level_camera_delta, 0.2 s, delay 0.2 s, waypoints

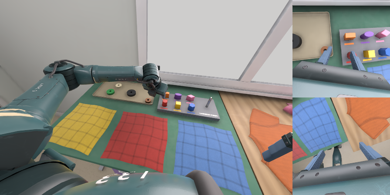R 357 286 84, 0 100 0, 91 0 -41, 110. L 65 387 466, 24 87 44, 87 1 -50, 57. Base. Head 24 41. Camera 1251, 0 66 75, 100 0 0

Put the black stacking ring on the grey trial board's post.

R500500500 L429504547500506501512 B500500500
